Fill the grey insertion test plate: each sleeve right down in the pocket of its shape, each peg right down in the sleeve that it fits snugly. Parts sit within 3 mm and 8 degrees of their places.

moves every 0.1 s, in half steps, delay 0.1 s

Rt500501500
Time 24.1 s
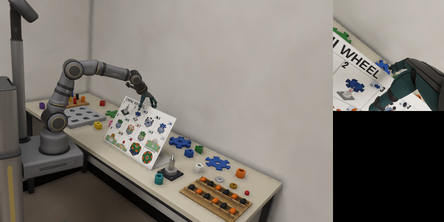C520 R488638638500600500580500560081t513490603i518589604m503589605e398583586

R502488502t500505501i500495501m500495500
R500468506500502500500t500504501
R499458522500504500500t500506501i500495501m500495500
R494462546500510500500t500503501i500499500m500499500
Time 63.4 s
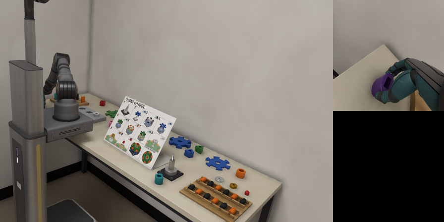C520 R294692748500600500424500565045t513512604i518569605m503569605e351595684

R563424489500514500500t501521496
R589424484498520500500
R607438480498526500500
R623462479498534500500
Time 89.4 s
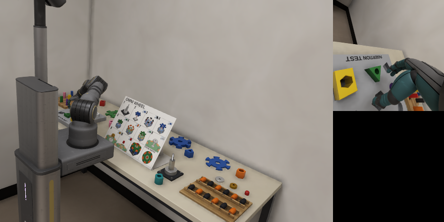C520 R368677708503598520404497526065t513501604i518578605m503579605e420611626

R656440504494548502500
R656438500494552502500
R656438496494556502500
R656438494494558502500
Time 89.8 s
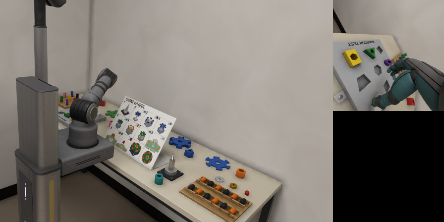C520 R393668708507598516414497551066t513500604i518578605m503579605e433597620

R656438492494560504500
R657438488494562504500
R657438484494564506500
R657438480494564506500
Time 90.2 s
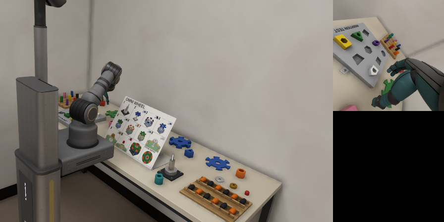C520 R421657706509599510440498580066t513500604i518578605m503579605e440584609

R655440478494564506500
R655444474496564506500
R657458470496564506500
R661476466498566506500
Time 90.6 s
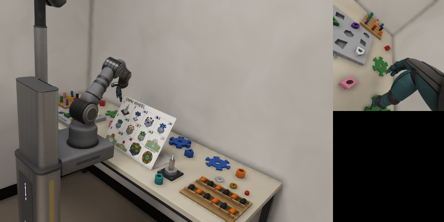C520 R443649703508600504467498595066t513500604i518578605m503579605e442579603

R664492461498566506500
R664502459498564506500
R662510452498562506500
R660514450500558506500
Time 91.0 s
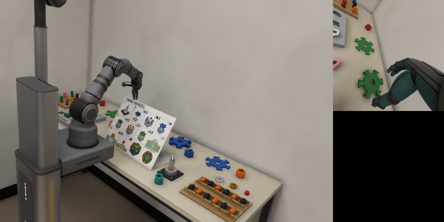C520 R469647696505600501503499600066t513500604i518578605m503579605e444576599

R658518446500554504500
R652522444500550504500
R640534446500544504500
R624548449502536504500
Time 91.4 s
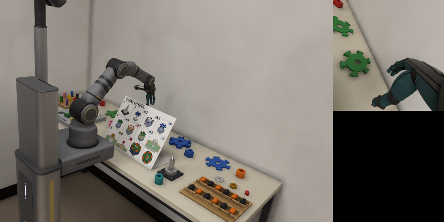C520 R493650687502600499533500594066t513500604i518578605m503579605e448578598

R600552458502526502500
R575546467500520500500
R547528480
R522514489500506500500
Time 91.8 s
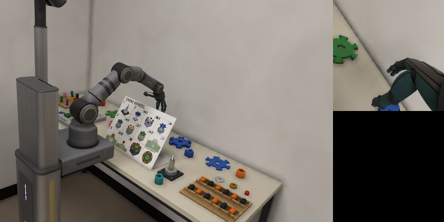C520 R509658680500600500547500588066t513500604i518578605m503579605e454583598

hold
R502500498
hold
hold
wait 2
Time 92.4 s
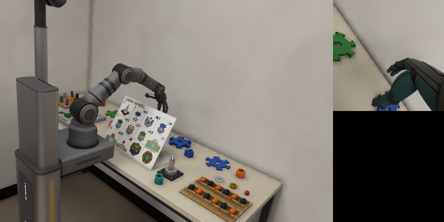C520 R511659679500600500549500587066t513500604i518578605m503579605e455584598

R498500500
hold
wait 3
B500498500
B500491500
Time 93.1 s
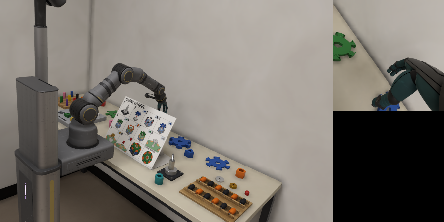C520 R511659679500600500549500587066t513500604i518578605m503579605e455584598

B500480501
B500467501
B500457501
B500448501
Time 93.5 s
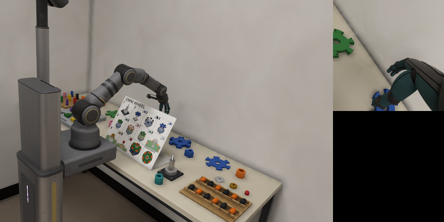C520 R515659675500600500548500587066t513500604i518578605m503579605e460584593

B500440501
B500434502
B500430502
B500427502
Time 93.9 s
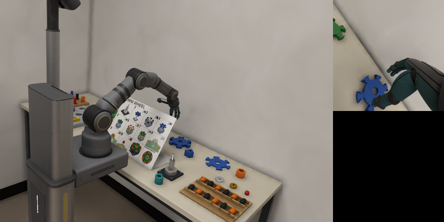C520 R533659660500600500548500588066t513500604i518578605m503579605e478584579

B500426501
B500428502
B500431502
B500436502
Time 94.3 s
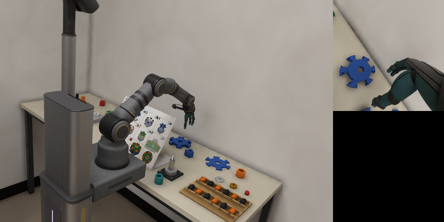C520 R554659642500600500548500588066t513500604i518578605m503579605e499584560

B500443501
B500451501
B500461501
B500472501
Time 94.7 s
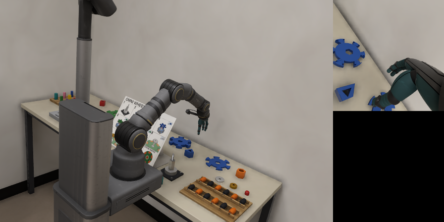C520 R571659627500600500547500588066t513500604i518578605m503579605e517584545

B500483500
hold
hold
hold
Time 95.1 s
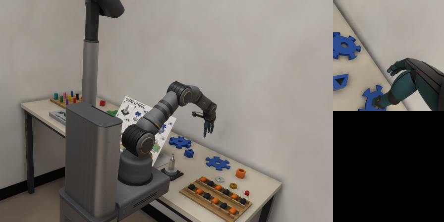C520 R578659621500600500547500588066t513500604i518578605m503579605e523584539

R521504487500506500500 B500500500
R545510468500514500500
R580520443500526500500
R605530428500538500500
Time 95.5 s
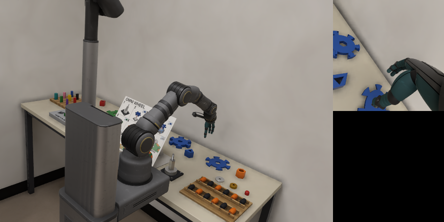C520 R581660619500600500551500586066t513500604i518578605m503579605e524584539

R624540415500548500500
R634550409500556500500
R634558407500558500500
R632562409500558498500
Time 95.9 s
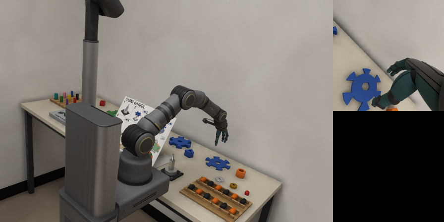C520 R600667605499600500572501570066t513500604i518578605m503579605e530590539

R626566413500552498500
R615568421500544498500
R589568438500530498500
R560562458500518498500
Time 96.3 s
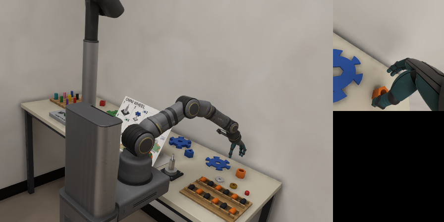C520 R620677591499600500588501547066t513500604i518578605m503579605e537602540

R531544479
R512524490500504498500
hold
hold
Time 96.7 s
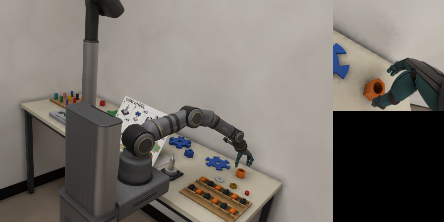C520 R625684588500600500591500542066t513500604i518578605m503579605e539608539

R500498500
hold
R500508500t500506500i500494500m500495500
R500528498
R500544498m500495500
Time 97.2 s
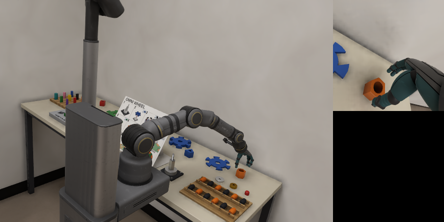C520 R625685587500600500591500542064t513501604i518577605m503578605e539608539

R500552498t500507500i500496500
R500542498t500501500i500500501
R500526500i500501500
R500510500500500500500i500501500
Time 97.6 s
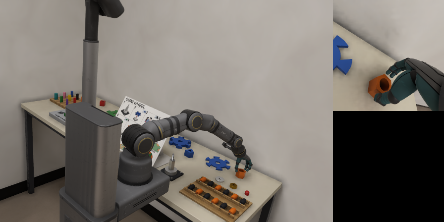C520 R625693587500600500591500542053t513508604i518572606m503573605e540613540

hold
hold
hold
Rt500506500i500495500m500494500
Rt500512500i500489500m500489500
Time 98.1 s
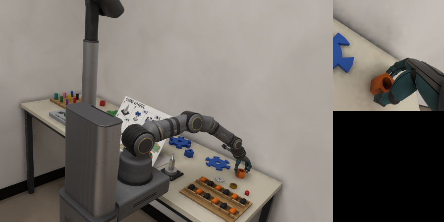C520 R625693587500600500591500542054t513506604i518572605m503573605e540614540

Rt500512500i500488500m500488500
Rt500504500i500498500m500499500
Rt500511498i500495499m500499499
Rt501520496i500490498m500497498
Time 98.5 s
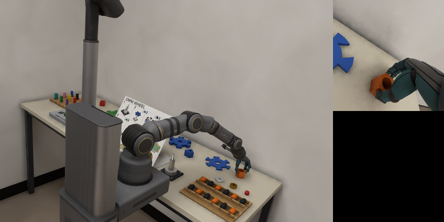C520 R625693587500600500591500542040t513513604i518566606m503566605e540614540

R496488498t502522495i500487497m501494498
R486466497500498500500t502522495i499485497m501491498
R462438494500492500500i499485497
R430416489500486500500
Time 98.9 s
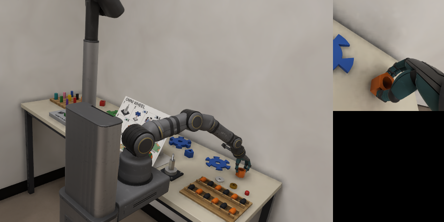C520 R624691587500600500591500542038t513515604i518565605m504566605e540612540

R401404484500480500500
R377400481500474502500
R365400483500470502500
R361400484500466502500
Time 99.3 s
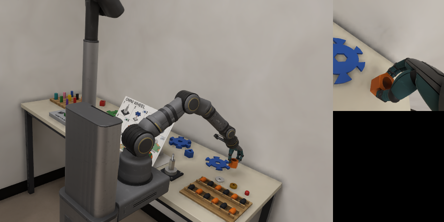C520 R606674585501600500584499554038t513515604i517565605m504565605e529585533

R358402488498462502500
R358402492498460502500
R358402494498458502500
R358402498498458502500
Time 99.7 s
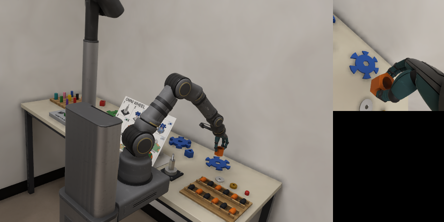C520 R583659584501600500571499570038t513515604i517565605m504565605e516568521

R358402502498456502500
R358404506500454502500
R359404510500454502500
R359406514500454502500
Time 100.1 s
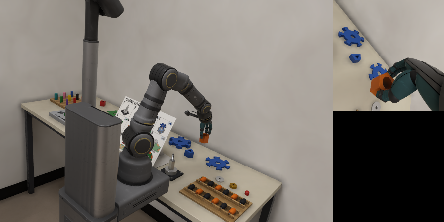C520 R560643585501600500552499585038t513515604i517565605m504565605e500560511

R359406520498454502500
R359406524498454502500
R361416526500456504500
R365432529500458504500
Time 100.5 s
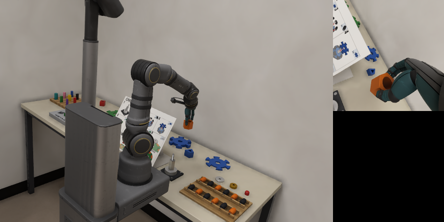C520 R541630588501600500532500595038t513515604i517565605m504565605e488559507

R371464529500460504500
R379502529500464502500
R383544527500466502500
R383576527500468502500
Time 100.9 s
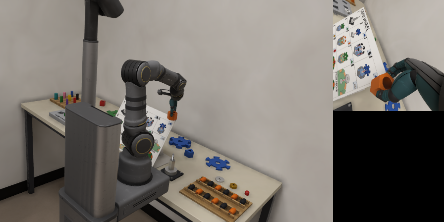C520 R517626593500600500509500600038t513515604i517565605m504565605e479559502

R379596525500468502500
R375606521500468502500
R373608515500470500500
R372608509502470500500t503522495m499493499
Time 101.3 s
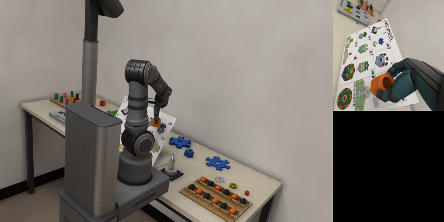C520 R500640597500600499493501600038t513515604i517565605m504565605e482559504

R372610505502472500500
R372612501502474502500
R378610499500476502500
R382608497500476502500
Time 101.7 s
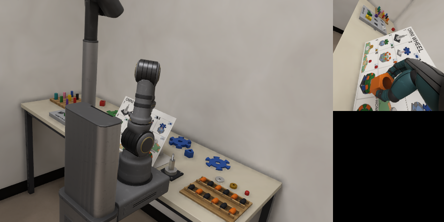C520 R479659598500600500478500598038t514515604i517565605m503565605e489559513

R396596498500480500500
R416580499500484500500
R444554498502490500500
R470530499
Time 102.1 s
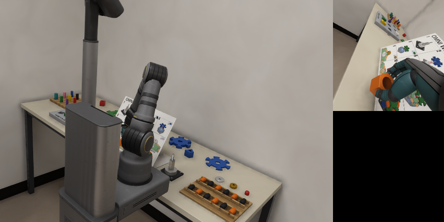C520 R462675598501600499467501594038t514515604i517565605m503565605e497566532

hold
Rt500522494
hold
hold
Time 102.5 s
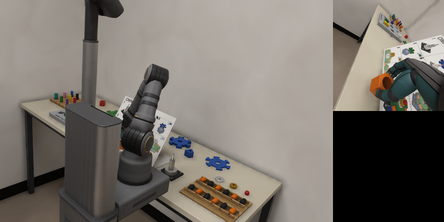C520 R460677598500600500466500594038t514515604i517565605m503565605e498568534

hold
hold
R504498500
hold
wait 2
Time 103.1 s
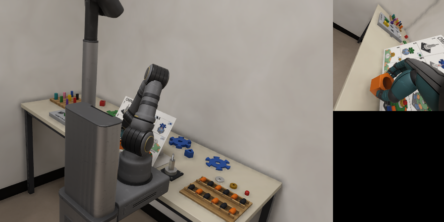C520 R461676598500600500466500594038t513515604i517565605m502565605e498568534

hold
B500505500
B500514500
B500525500
R498500502 B500535499
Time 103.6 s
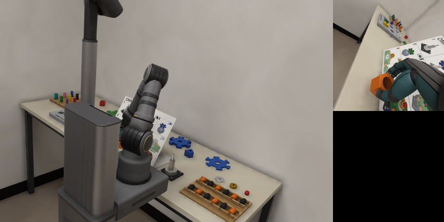C520 R457676601500600500466500594038t513515604i517565605m502565605e494568537

B500544499
B500553499
B499560499
B499566499
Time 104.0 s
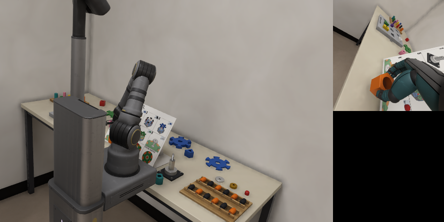C520 R445676612500600500466500594038t513515604i517565605m503565605e484567546

B500571499
B500574499
B500575499
B500574499
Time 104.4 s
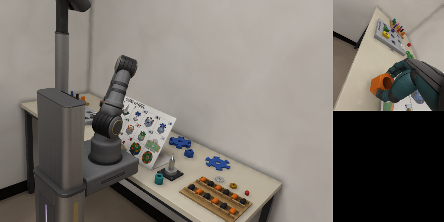C520 R420676633500600500467500594038t513515604i517565605m502565605e457567568

B500573499
B500569499
B500564499
B500558499
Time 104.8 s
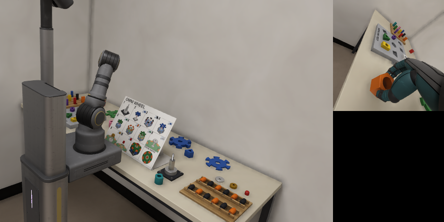C520 R402676649500600500467500594038t513515604i517565605m503565605e441567582

Rt500522495m501493498 B499550499
B499541499
B500531500
B500521500
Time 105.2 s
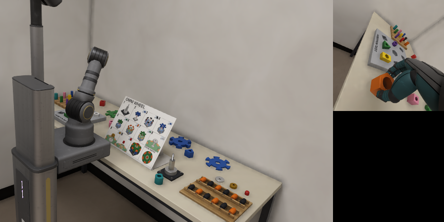C520 R386676662500600500467500594038t512515604i517565605m503566605e423567597

B500511500
hold
hold
hold
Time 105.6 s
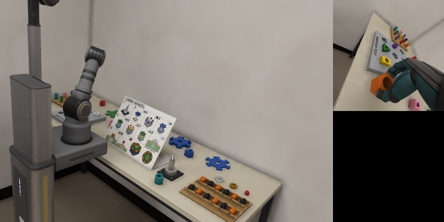C520 R384676664500600500467500594038t511515604i517565605m503566605e421567599

hold
R499496522
R500494548
R497492586
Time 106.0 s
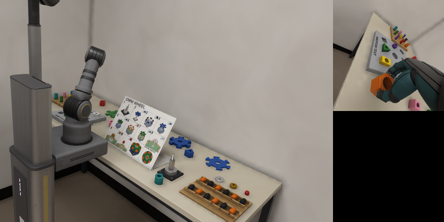C520 R384676667500600500467500594038t511515604i517565605m503566605e420568600

R491492614
R481494635t503522494m500492498
R472496649
R462498655
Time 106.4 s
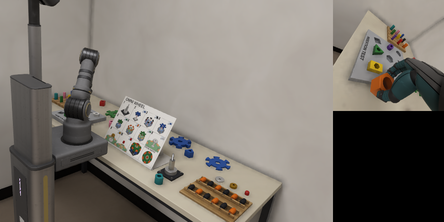C520 R382676686500600499467501594038t512515604i517565605m503566605e407573609

R456500654
R448504646
R444508636
R447514612
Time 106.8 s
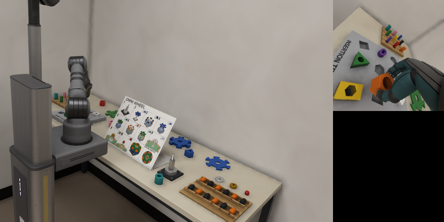C520 R376676708500600499467501594038t513515604i517565605m503566605e395584618

R457522584
R472536553
R485546527
R496538512
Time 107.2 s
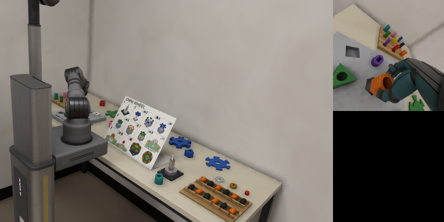C520 R369680722501600500467501594038t513515604i517565605m503566605e388601626

R500522504
hold
hold
hold
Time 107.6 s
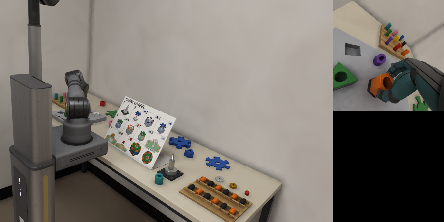C520 R368684723500600500467500594038t513515604i517565605m503566605e388606627

hold
R502500500
R500504500
R498506502
R498508502500500498500
R498508500
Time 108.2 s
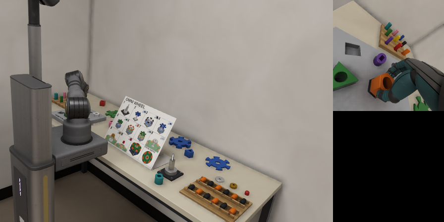C520 R368685723500600500467500594038t513515604i517565605m503566605e388607627

R500510498
R500512498
R502514498
R502514500
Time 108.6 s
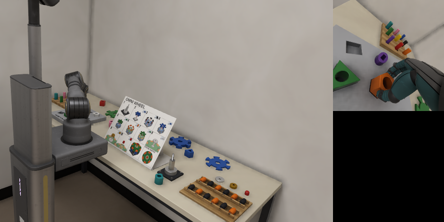C520 R368687723501600500467500594038t513515604i517565605m503566605e388608628

R502514500
R502514500
R502514500
R502514498
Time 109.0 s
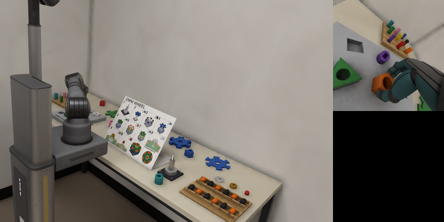C520 R368689723501600500467500594038t513515604i517565605m503566605e388610628

R502512498
R502508498
hold
hold
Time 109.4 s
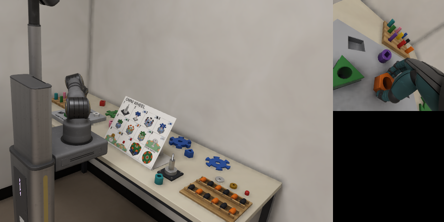C520 R368691723501600500467500594039t513514604i517565605m503566605e388611629

Rt501511498i500493499m500496499
R502500500t500499500i500499500m500499500
Ri500501500m500501500
R502498498t500499500i500502500m500502500
R502496498t500499500i500502500m500503500
R502490498t500498500i500503500m500503500
R504472498t500491500i500508500m500508500
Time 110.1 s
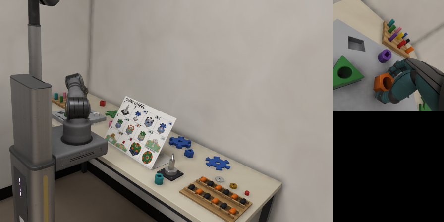C520 R368691723501600500467500594043t513512604i517568605m503568605e388611629

R512450498t500496500i500503500m500502500
R532434495t500493500i500507500m501506500
R560426492i500503500m501503500
R597424486500498500500e545424486
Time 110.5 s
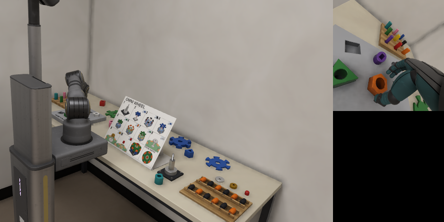C520 R370684723501600500467500594056t512506604i517574605m503574605e388606628

R625424481500496500500m500501500e563422485
R647424478500494500500e575426483
R655426476
R657428476498494502500
